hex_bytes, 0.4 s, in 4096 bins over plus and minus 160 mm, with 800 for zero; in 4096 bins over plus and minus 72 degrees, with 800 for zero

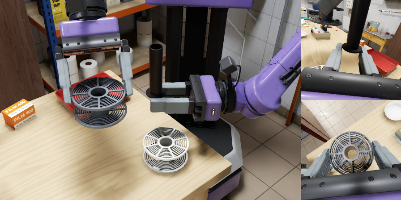R -90 353 484, 14 76 -63, -98 0 -22, 92. L 9 427 568, -100 -3 -5, -5 0 100, 39. Camera 539, 0 61 80, 100 1 0

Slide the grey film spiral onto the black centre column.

9925F547186C80677520B800800800800800800B35
